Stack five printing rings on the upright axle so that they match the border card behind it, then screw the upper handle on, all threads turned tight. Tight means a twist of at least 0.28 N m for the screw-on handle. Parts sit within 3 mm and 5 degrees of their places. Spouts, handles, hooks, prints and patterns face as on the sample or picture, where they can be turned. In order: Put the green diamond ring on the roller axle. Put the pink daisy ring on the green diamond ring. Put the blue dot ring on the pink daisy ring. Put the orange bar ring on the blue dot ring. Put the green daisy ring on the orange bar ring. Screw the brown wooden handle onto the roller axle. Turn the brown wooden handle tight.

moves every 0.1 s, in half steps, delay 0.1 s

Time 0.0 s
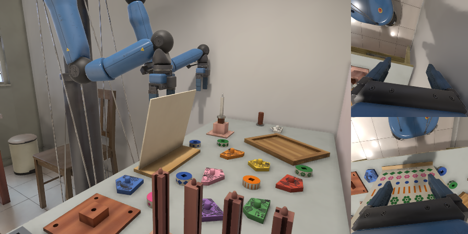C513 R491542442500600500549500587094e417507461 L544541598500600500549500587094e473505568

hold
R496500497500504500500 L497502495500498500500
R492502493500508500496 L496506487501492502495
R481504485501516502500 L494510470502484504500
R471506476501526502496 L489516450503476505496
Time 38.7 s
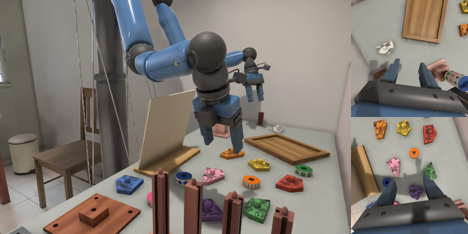C513 R535548380525593527574500433070e476497432 L604545522513594468407500462052e518501563

B523515521
B519512517
B516509513
B511507509
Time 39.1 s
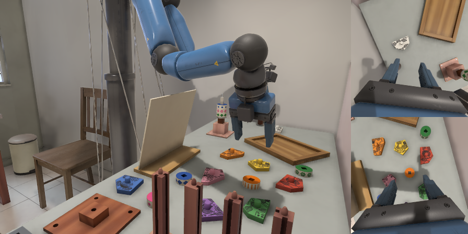C513 R555548389523593529578500437070e494497438 L615545535515594469410500457052e528501571

B506504505
hold
hold
hold
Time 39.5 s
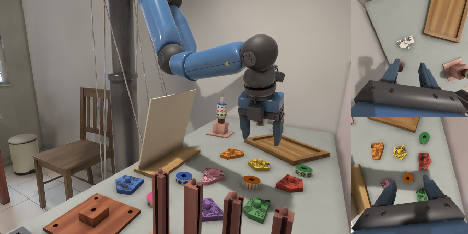C513 R559548391522593529579500438070e500497440 L618545538515594469410500456052e531501574

hold
hold
hold
hold
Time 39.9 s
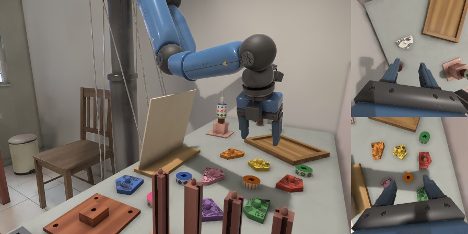C513 R559548391523593529579500438070e499497439 L617545537516594469410500456052e531501574

hold
hold
hold
hold
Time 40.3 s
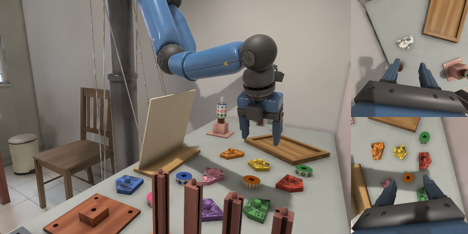C513 R559548391523593529579500438070e500497439 L617545538516594469410500456052e531501574

hold
hold
R498510502502500498500
R497524505505502495500
R495546509511504490500
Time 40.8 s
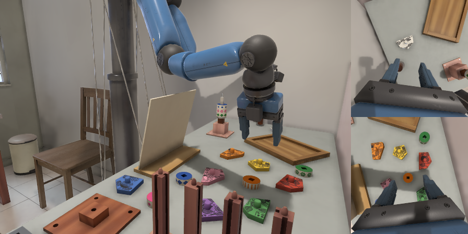C513 R559549391523593530579500438070e499497440 L617545538516594469410500456052e531501574

R496564513516506487500
R494574515518508485500
R494570513516508485500
R496552511511504490500
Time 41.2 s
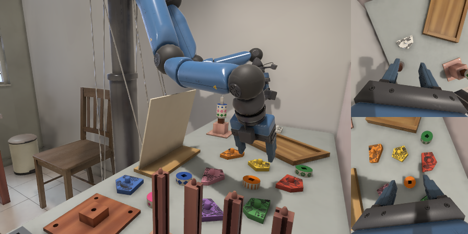C513 R558562394533586538576500435070e497497438 L617545538516594469410500456052e531501574

R497530507505502493500
R498512502503502495500
hold
hold
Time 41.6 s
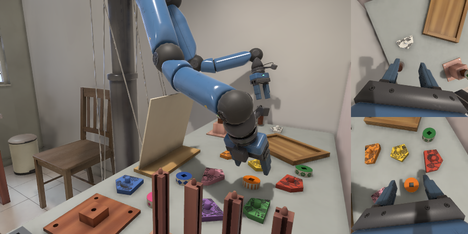C513 R557570396539582543574500433070e497496436 L617545538516594469410500456052e531501574

hold
hold
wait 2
R502510500498500502500
R502524500
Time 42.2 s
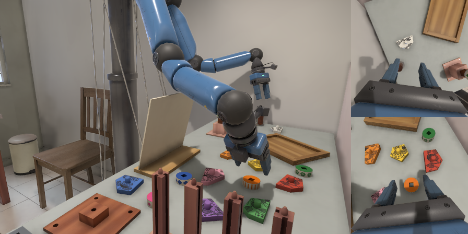C513 R557570395539582543574500433070e497496436 L617545538516594469410500456052e531501574

R502538500
R502546500500500500491
R502538500
R500526500
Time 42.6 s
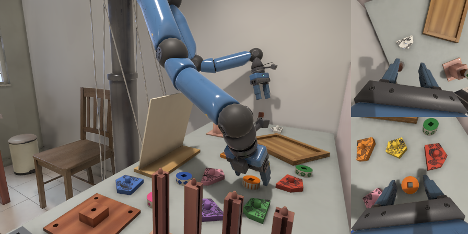C513 R558579396538582543574500433070e500493432 L617545538516594469410500456052e531501574

R498512500
hold
hold
hold
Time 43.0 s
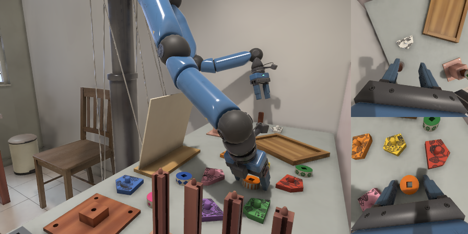C513 R558581395538582542574500433070e501490429 L617545538516594469410500456052e531501574

R500500500
R500502500500500500460
R500500500500500500460
R500500500500500500460
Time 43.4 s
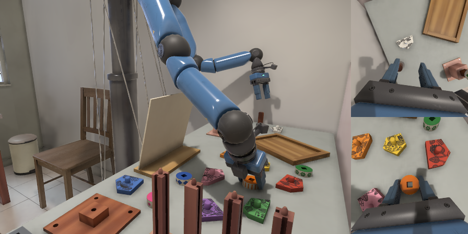C513 R558582395538582542574500433047e501490429 L617545538516594469410500456052e531501574

R500500500500500500490
R500500500500500500490
R500500500500500500490
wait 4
R500486500
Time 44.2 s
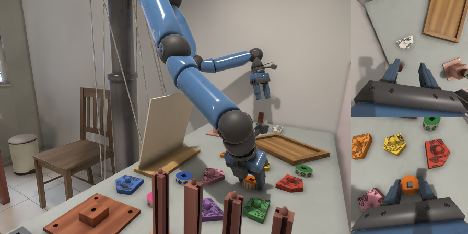C513 R558582395538582542574500433046e501490429 L617545538516594469410500456052e531501574

R502468502500498500500
R511446506500492500500
R524428512500486500500
R538418520502478500500
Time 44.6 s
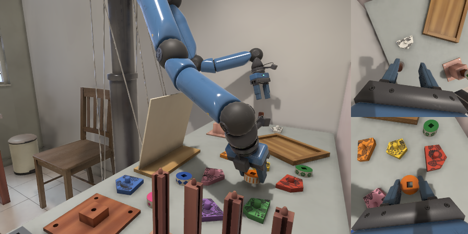C513 R559575396537582543576500435046e499493433 L617545537516594469410500456052e531501574

R547418529502474500500
R545418539500480500500
R535420553502488500500
R523426567502498500500
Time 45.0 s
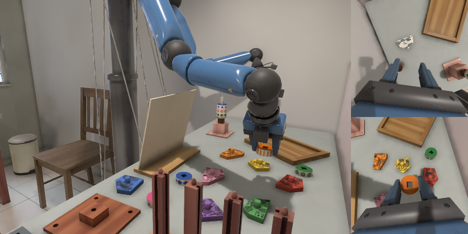C513 R568557402529583548585500448046e503494437 L617545538516594469410500456052e531501574

R518426574502504500500
R512430577502508500500
R510432577502510500500
R509438580502512500500
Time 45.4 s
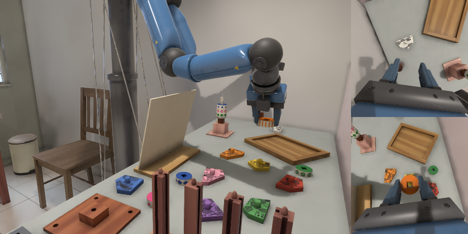C513 R572540417530583548585500447046e500500448 L617545538516594469410500456052e531501574

R507442584502512500500
R502450589502508500500
R497458594502506500500
R493466598
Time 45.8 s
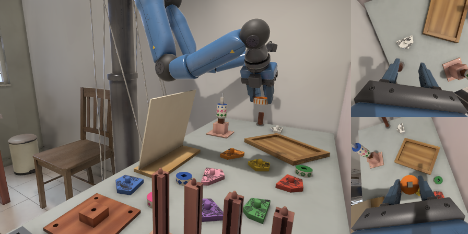C513 R574528436534583545580500440046e495504458 L617545538516594469410500456052e531501574

R490474601
R488484601502498500500
R486492601502494500500
R481500600500492500500
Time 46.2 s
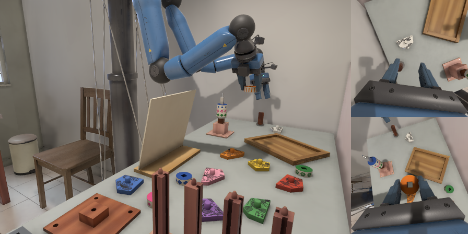C513 R571522458534583545579501439046e488507468 L617545538516594469410500456052e531501574

R479506600500492500500
R478512601502490498500
R476516601502488500500
R476518601502488500500
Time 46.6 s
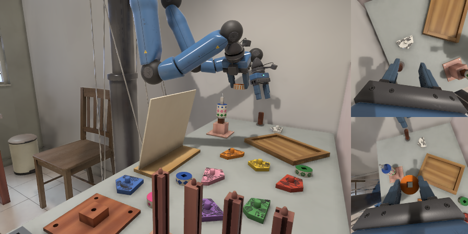C513 R567523481532583547583500444046e479508474 L617545538516594469410500456052e531501574

R477518599502488500500
R478516593500488500500
R481514584500488500500
R486512563502492500500
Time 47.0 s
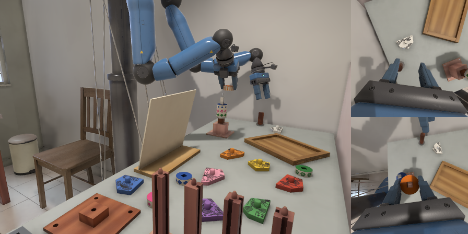C513 R562527502527583550588500452046e472508476 L617545538516594469410500456052e531501574

R492508538502496500500
R497504517
R499500504500498500500
hold
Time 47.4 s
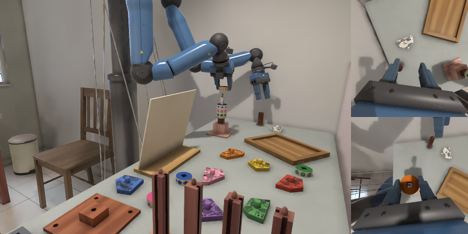C513 R560529512525582551590500455046e470508476 L617545538516594469410500456052e531501574

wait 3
R500500500
hold
hold
R496508501
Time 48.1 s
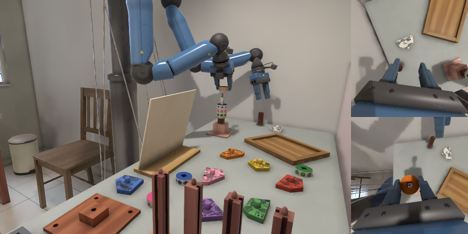C513 R560529512525582551590500456046e471508476 L617545538516594469410500456052e531501574

R494518503502500498500
R494524503
R496526501
R498526500
